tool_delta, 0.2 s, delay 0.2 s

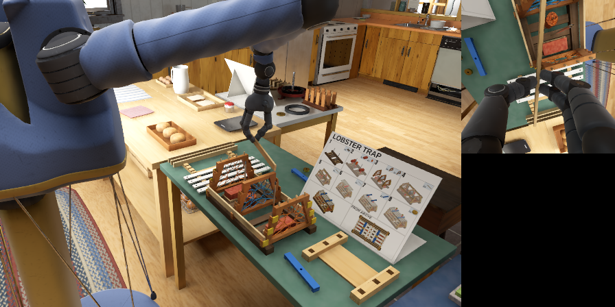R 102 563 1267, -10 99 -3, -96 -10 -26, 1, tips 0 -12 176, 15 11 178, -15 11 178. Camera 1575, 1 45 89, 100 -1 0

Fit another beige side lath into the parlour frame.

R593468551503505464499t500523488i500482492m500481491
